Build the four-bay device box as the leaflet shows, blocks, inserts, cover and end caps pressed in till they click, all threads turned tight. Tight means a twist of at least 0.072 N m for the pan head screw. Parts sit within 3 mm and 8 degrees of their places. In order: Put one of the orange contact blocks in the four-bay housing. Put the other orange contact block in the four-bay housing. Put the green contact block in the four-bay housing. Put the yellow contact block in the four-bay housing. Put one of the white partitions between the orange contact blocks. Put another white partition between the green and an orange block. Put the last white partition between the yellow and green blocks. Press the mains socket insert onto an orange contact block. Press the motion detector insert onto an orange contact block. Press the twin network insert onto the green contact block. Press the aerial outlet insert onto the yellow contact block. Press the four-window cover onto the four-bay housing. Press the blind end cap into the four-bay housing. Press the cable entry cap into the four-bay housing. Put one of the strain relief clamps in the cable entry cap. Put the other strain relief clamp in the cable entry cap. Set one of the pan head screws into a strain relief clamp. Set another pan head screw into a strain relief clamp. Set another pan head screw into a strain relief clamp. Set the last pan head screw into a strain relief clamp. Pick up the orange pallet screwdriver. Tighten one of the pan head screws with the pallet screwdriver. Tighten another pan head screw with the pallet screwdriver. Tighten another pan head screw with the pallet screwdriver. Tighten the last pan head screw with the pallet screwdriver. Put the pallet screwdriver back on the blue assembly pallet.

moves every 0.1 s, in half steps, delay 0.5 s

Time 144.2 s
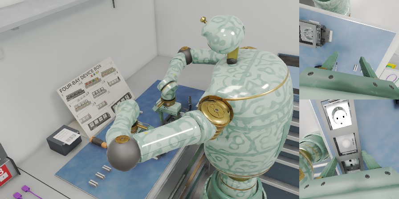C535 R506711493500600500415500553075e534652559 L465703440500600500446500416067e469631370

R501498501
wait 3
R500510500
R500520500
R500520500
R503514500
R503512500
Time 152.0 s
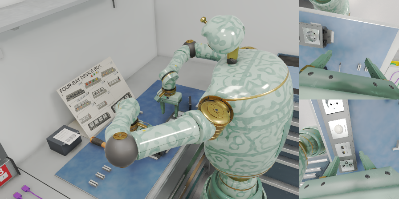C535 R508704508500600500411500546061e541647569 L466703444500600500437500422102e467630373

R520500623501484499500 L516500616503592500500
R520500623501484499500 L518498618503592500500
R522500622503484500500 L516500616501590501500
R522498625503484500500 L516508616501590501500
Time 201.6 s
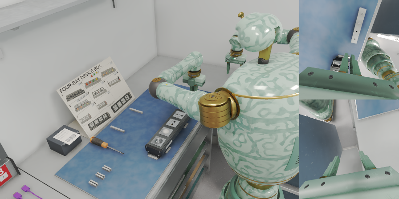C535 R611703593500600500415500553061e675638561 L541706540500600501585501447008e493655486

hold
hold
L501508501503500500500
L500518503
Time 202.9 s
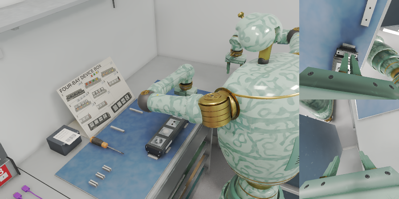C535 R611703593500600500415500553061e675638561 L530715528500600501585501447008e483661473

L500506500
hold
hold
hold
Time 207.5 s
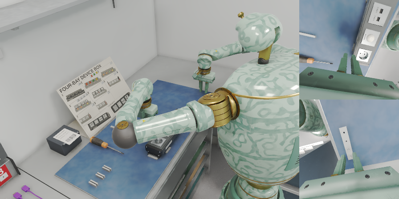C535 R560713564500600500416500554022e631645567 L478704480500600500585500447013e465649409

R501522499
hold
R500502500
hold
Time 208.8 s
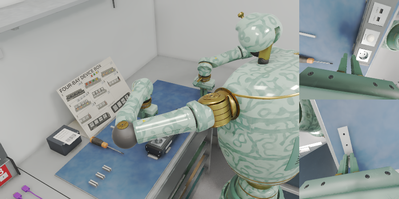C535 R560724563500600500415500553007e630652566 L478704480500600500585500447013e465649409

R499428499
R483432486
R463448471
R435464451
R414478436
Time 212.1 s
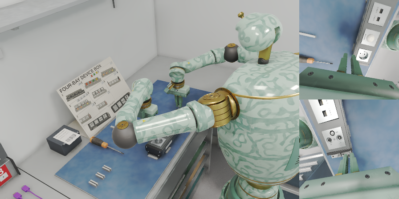C535 R522713532504600498415504553007e590647547 L478704480500600500585500447013e465649409

R500514497
R501508499
hold
hold
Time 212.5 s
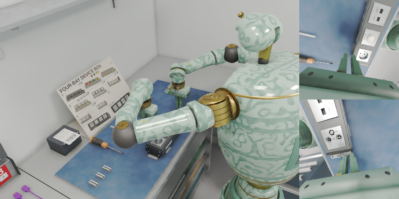C535 R522714533503600498415504553007e590648547 L478704480500600500585500447013e465649409

R500498500
R500498500500500500510
R500498500500500500505
hold
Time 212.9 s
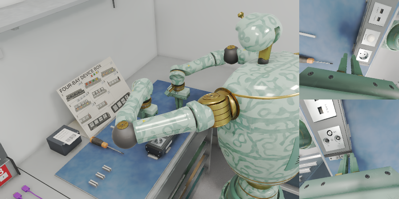C535 R522717533504600498415504553007e590649547 L478704480500600500585500447013e465649409

hold
R501498499
R501490499
R504482501
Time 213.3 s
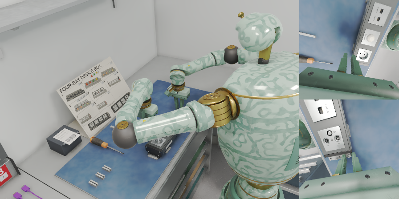C535 R522717533503600498415503553015e590649547 L478704480500600500585500447013e465649409

R515472513e517490517
R532466527
R556472551501500501500
R576480568
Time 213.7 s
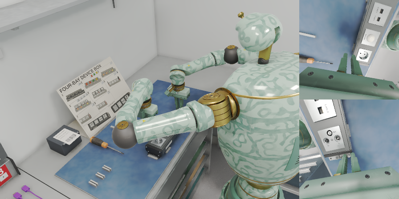C535 R522717533503600498415504553012e590649547 L478704480500600500585500447013e465649409

R586492573
R589498576500500500500
R589504576501500501500
R586508576
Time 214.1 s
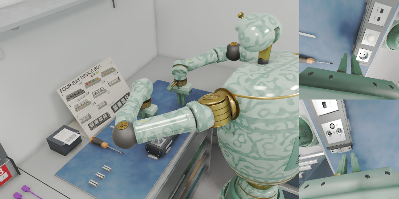C535 R527711537503600499415503553012e594647550 L478704480500600500585500447013e465649409

R584510574
R579512568500500500500
R563512553e564510510
R542510534
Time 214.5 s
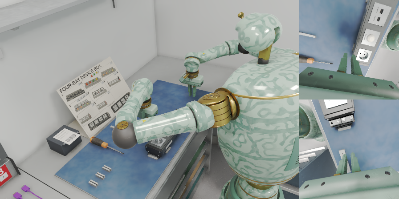C535 R544709552501600499415502553012e611643561 L478704480500600500585500447013e465649409

R521506516
hold
hold
R500498500501500501500
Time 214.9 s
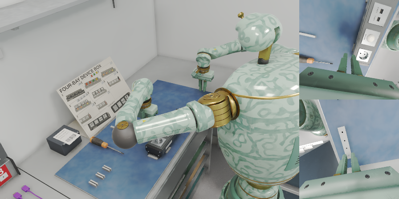C535 R561712567500600500415500553012e630643567 L478704480500600500585500447013e465649409

hold
hold
hold
hold
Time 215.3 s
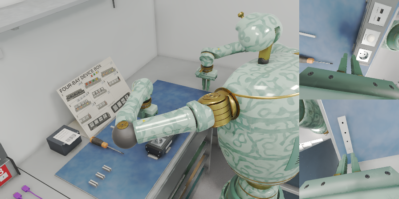C535 R565713570500600500415501553012e635645568 L478704480500600500585500447013e465649409

hold
R500500497
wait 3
R499516499500500500509
R499532499
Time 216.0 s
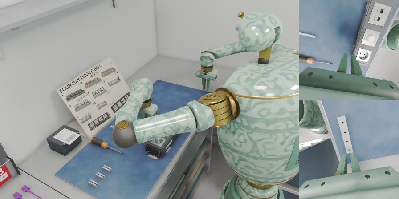C535 R565713570500600500415500553012e636644568 L478704480500600500585500447013e465649409

R500542500
R503540500
R501532499
R501520499
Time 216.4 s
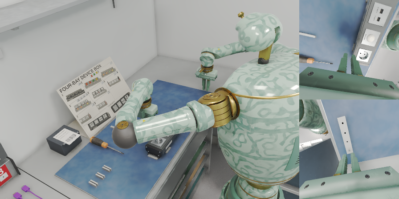C535 R565713570500600500415500553015e636645568 L478704480500600500585500447013e465649409

R500510500
hold
hold
hold
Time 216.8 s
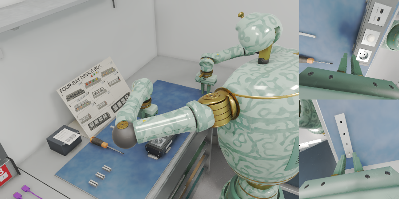C535 R564722570500600500415500553021e634649567 L478704480500600500585500447013e465649409

R501500499500498500478
hold
hold
hold
R500492500
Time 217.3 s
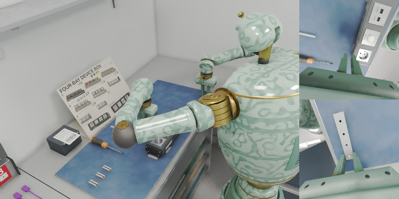C535 R564724570500600500415500553021e634651567 L478704480500600500585500447013e465649409

R500476497
R501456499
R500436500
R493430493
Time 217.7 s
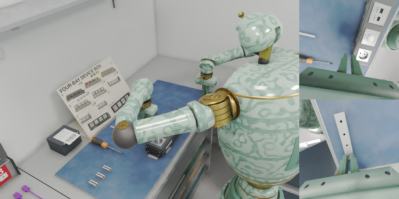C535 R564724570500600500415500552008e634651567 L478704480500600500585500447013e465649409

R485438476
R469456452
R454472430
R443484413
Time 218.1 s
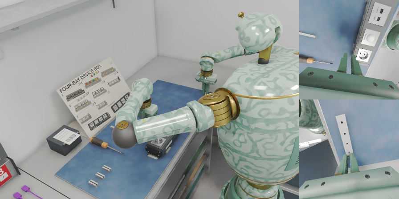C535 R564718570500600500415500552008e635648567 L478704480500600500585500447013e465649409

R440494408499502501500
R440500408
R441506409
R443510410
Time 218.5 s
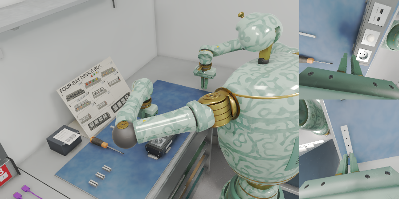C535 R560706563500600500415500552008e632641567 L478704480500600500585500447013e465649409

R444512412
R452512423
R466512446
R480508469
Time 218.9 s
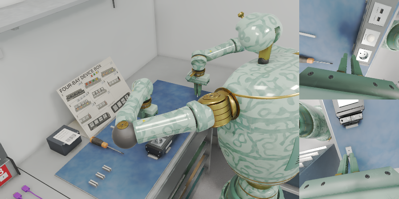C535 R547705544500600500415500553008e618641564 L478704480500600500585500447013e465649409

R493502487
hold
hold
hold
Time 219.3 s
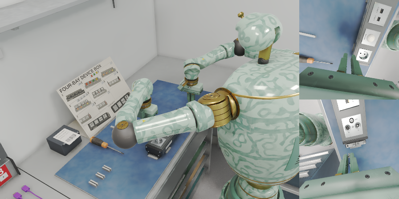C535 R537708529500600500415500553008e603644557 L478704480500600500585500447013e465649409

hold
hold
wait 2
R500510497500500503500e500516500
R500518494501500504500
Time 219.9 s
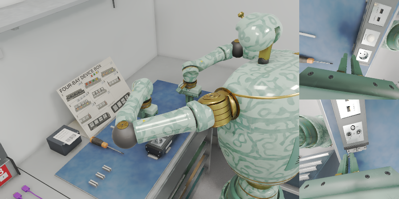C535 R535709525500600500415500553008e600645555 L478704480500600500585500447013e465649409

R501520496
R501514499
R501510501
R503508503
R503506503
R501506501
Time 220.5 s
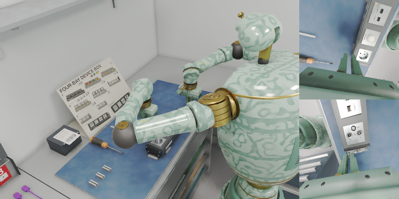C535 R535711524498600500415498553008e600647555 L478704480500600500585500447013e465649409

R500506500
R501508499
R501512499
R501514499
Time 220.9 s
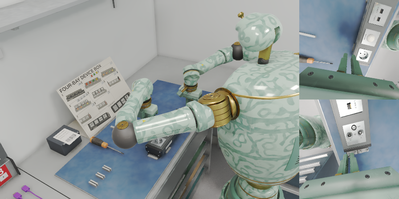C535 R535714525498600500415498553008e600649555 L478704480500600500585500447013e465649409

hold
hold
hold
hold
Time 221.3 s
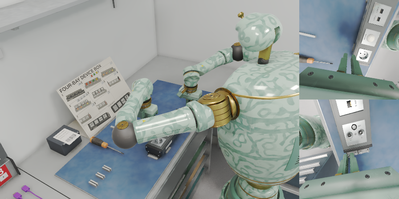C535 R535715525498600500415498553008e600650555 L478704480500600500585500447013e465649409

hold
R500500500500500500510 L494500500500486500535
R500498500500500500505 L487500498500466500500
R501490499 L477498500500442500500
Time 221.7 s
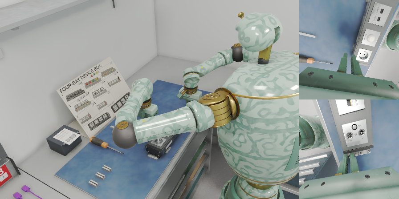C535 R535717525498600500415498553008e600651555 L478704480500600500585500447013e465649409

R500476500 L470498498500424500500
R496444507500500497500 L466498500500414500500
R491418514499500496500 L466498500500412500500
R493436510 L467498498500412500500
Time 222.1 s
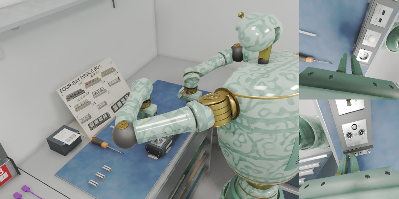C535 R535717525498600500415498553009e600651555 L478704480500600500586500450014e465649409

R499474504 L466500497500412500500
L466500500499412501500
L466498500497412500500
L466498500500412500500
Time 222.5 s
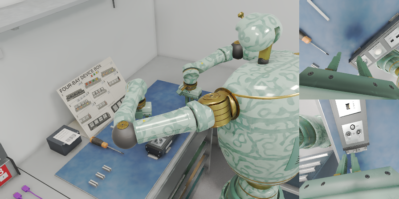C535 R534709526499600500415499553013e600647555 L471704480500600500600500505048e465648408

L467498498500412500500
L467498498500412500500
L467500498500412500500
L466500500499412501500e499490504
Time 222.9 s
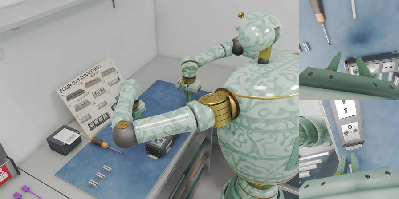C535 R534703527500600500415500553013e600642555 L464704480500600500577500564048e465648407

L466498500499412501500
L466498500500412500500
L467498498500414500500
L467498498499414499500
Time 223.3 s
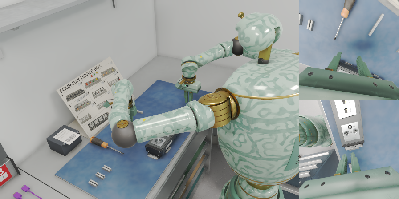C535 R534703527500600500415500553013e600642555 L457704480501600500523500597048e465647408

L467498498499412499500
L466500500500410500500
L467498501499412501500
L467498498499412501500
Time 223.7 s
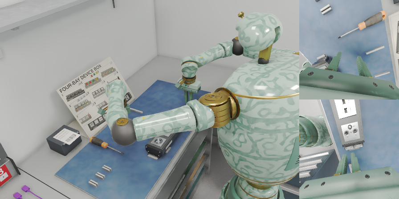C535 R534703527500600500415500553013e600642555 L449704480500600500460500591048e465646409

L467498498500412500500
L467500498500414500500
L466500500499412499500
L467508501500412500500e496494518
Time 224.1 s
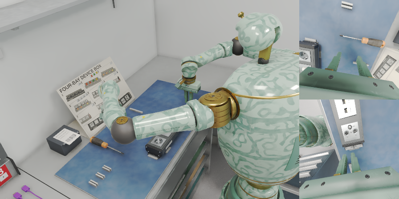C535 R534703527500600500415500553013e600642555 L442704480500600500413500549048e464645411

L467518501500414500500
L467528498500414500500
L470534498500420500500
L476532498500436500500
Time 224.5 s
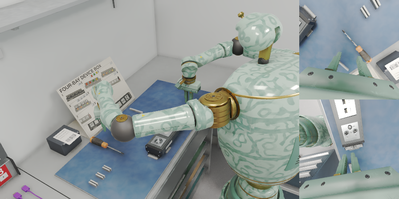C535 R534703527500600500415500553013e600642555 L435704479500600500401500487048e464645413

L486524500500458500500
L493514499499480501500
hold
L500498500500500500500
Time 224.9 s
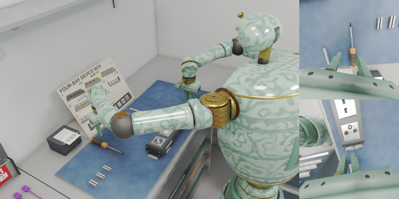C535 R534703527500600500415500553013e600642555 L429707480501600500422500437048e463645417

hold
hold
L499526496
L496552493501502501500
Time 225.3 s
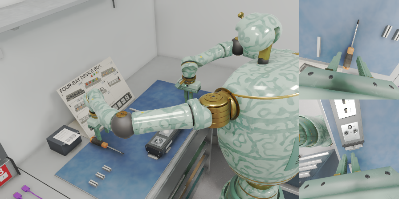C535 R534703527500600500415500553013e600642555 L425713479500600500448500415048e463647419

L493566493
L496560496
L500544497
L501524499
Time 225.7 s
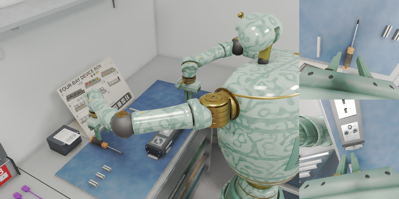C535 R534703527500600500415500553013e600642555 L425713480500600500448500415048e463647420

L500510500
hold
hold
hold
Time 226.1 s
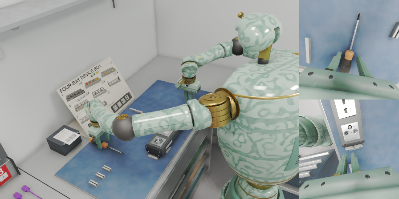C535 R534703527500600500415500553013e600642555 L424726478500600500447500415048e463651421

R501500499500500500540 L501498499500500500460
R501500499500500500540 L501498499500500500460
R501498499500500500530 L501498499500500500470
hold
hold
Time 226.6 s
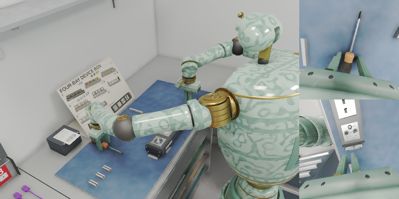C535 R534703527500600500415500553013e600642555 L424729479500600500447500415048e464653422

hold
R500500500 L500492500
L500478500
L500462500
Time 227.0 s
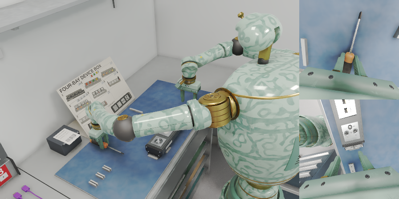C535 R534704527500600500415500553060e600642555 L424728478500600500447500415026e464652421

L501448499
L501440499
L501436499e499472490
L513444507501506499500
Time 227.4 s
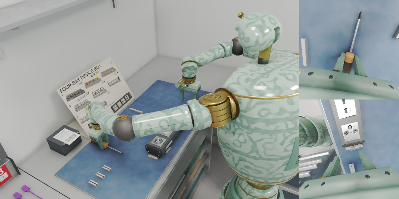C535 R534703527500600500415500553060e600642555 L424728478500600500447500415026e464652421

L530458519503514494500
L555462536507526493500
L583452556513540490500
L603444567517550489500
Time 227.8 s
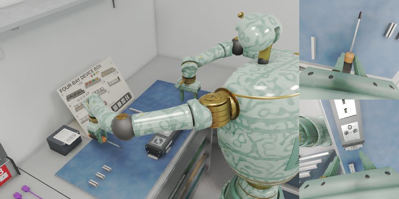C535 R534704527500600500415500553060e600642555 L424718478500600500447500415026e463649419

L608444570517552489500
L610446572520552489500
L610450572521552490500
L611452573523552492500e498492533
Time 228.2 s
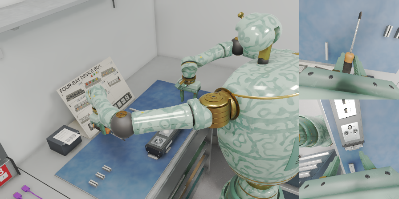C535 R534704527500600500415500553060e600642555 L432708484503600504436505423026e463645418

L611456570524550493500e500492537
R504482507497502503500 L610458572525550495500
R507454518491504508500 L610462572528550495500
R514418537484508515500e561484536 L611466573530548496500
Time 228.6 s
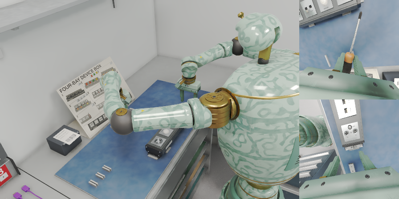C535 R534704527500600500415500553060e600642555 L454696498514598514414519453026e463643420

R519384557476512524500 L610470572530546499500
R525372568470516529500 L610472572531546500500
R526376572466516531500 L608474570534546500500
R528396571464516529500 L607478569535544502500
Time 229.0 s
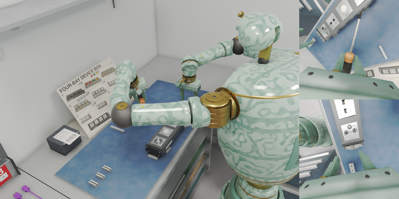C535 R534701527499600498416500553060e601641555 L477688513525594523404528491026e463642427

R526414572464516529500 L607482569535542504500
R528432574463514528500 L607486569535540504500e526522569
R528448571464512527500 L604488569535540504500e532524570
R524466561469512522500 L589492559532534504500e531526560
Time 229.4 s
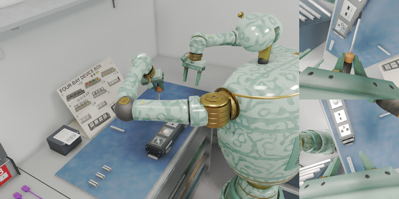C535 R538678539480596482421495561060e617637563 L500681528536588532408526530026e464645440

R515484544477508517500 L565494543525522503500
R510494524486504508500 L537498523516512502500
R503498509494502503500 L514498509
hold
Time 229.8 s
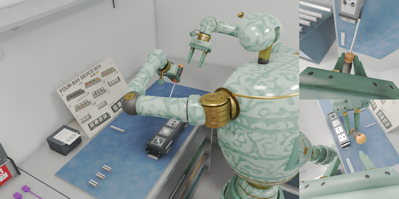C535 R544660554458582461429497570060e633639567 L522678542545580540422512562026e469650454

hold
hold
hold
R500498497
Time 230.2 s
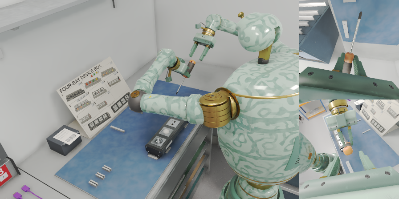C535 R547657563448571452433500574060e640643568 L534677550550574545433500574026e474654463

R501498496 L499498499
hold
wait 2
R493502490
R486506480500498500500
